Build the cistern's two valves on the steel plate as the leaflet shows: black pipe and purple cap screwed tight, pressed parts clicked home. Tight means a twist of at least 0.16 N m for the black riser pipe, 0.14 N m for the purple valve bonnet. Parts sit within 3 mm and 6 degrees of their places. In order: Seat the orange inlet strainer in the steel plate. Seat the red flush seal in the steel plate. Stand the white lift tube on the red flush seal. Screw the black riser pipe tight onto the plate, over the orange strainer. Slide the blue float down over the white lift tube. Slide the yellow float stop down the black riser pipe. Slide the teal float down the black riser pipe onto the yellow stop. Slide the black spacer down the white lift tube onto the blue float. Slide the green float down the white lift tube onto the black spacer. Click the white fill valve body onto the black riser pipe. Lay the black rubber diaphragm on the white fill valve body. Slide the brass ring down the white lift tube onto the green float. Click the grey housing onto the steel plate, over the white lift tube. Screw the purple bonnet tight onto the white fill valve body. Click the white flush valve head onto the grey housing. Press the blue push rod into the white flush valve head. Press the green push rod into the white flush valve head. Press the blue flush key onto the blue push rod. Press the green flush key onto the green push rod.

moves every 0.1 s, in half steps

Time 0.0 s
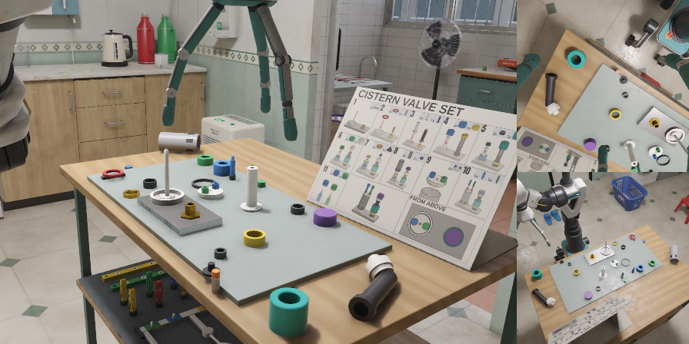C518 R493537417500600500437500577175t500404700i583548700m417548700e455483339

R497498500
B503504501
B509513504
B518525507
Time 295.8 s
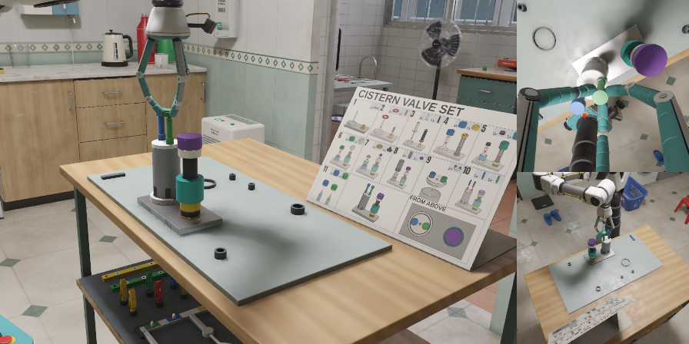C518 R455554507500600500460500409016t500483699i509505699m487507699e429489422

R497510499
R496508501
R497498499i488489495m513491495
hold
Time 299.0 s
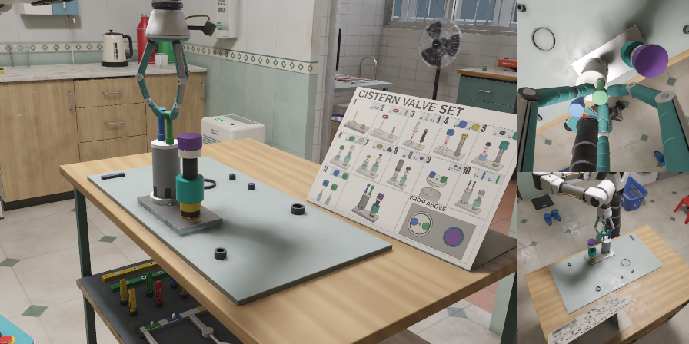C518 R455554507500600500460500409020t500481699i511507699m486510699e429489422

R496488501t500498500i502501499m499501499
R496470501t500491500i511506500m492504500
R496450501t500490501i513507501m490504501
R497428499t500494501m492503501
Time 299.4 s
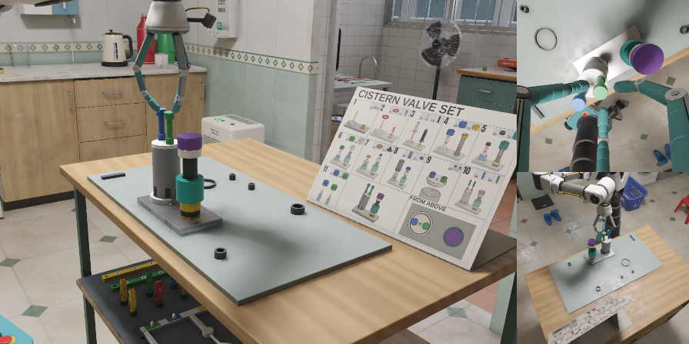C518 R455549507500600500460500409041t500471699i522513699m477513699e429489422

R497416502i505502500
R498424501i502501500
R496442501
R497466499
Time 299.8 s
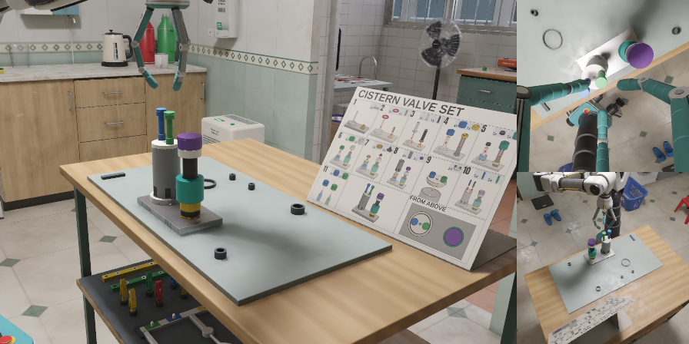C518 R455538507500600500460500409044t500471700i525514699m475514699e431490424

hold
hold
hold
R496498501
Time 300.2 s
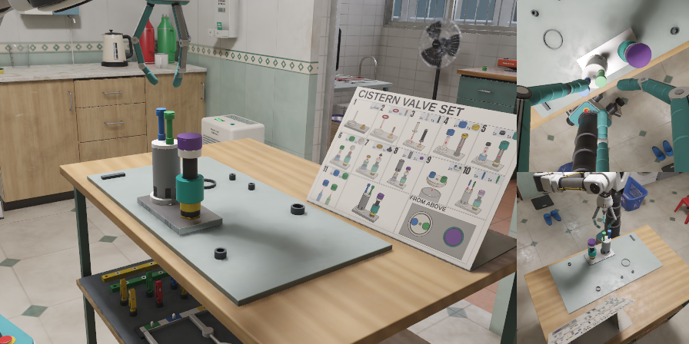C518 R455537507500600500460500409044t500471700i525514699m475514699e432490425

hold
hold
hold
hold
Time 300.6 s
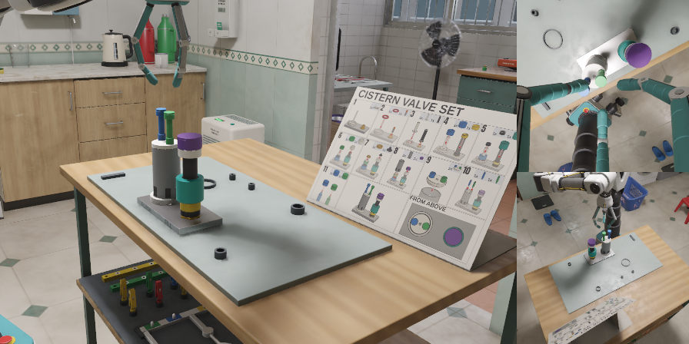C518 R455537507500600500460500409044t500471700i525514699m475514699e432490425

hold
hold
hold
hold
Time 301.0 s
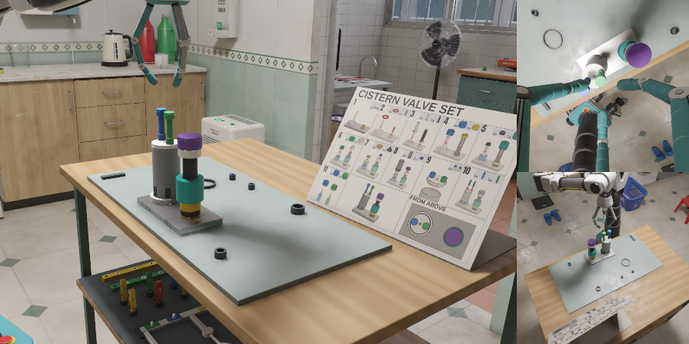C518 R455537507500600500460500409044t500471700i525514699m475514699e432490425

done
